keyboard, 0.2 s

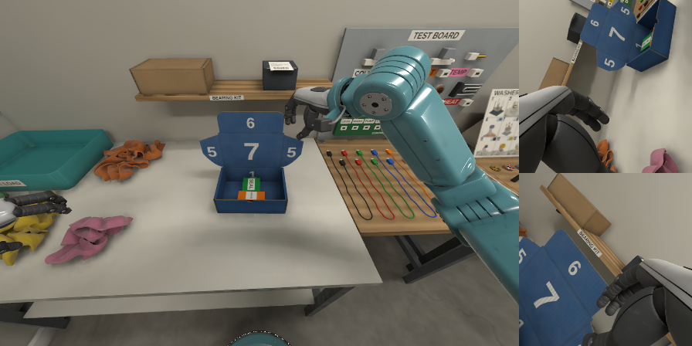R 91 223 397, -15 93 33, -39 -36 85, 35, tips 15 22 124, 21 72 125, 5 72 125. L -442 317 174, -17 89 41, -60 24 -77, 75, tips 15 -2 125, 21 -92 126, 4 -92 125. Base. Head 0 44. Camera 1327, 0 70 72, 100 0 0

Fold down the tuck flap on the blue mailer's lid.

R> a34 r17 w37 i1 e8 x4 thumb 1 2 -1 index 0 -1 0 middle 0 -1 1 L> d27 f1 w46 i2 l4 x1
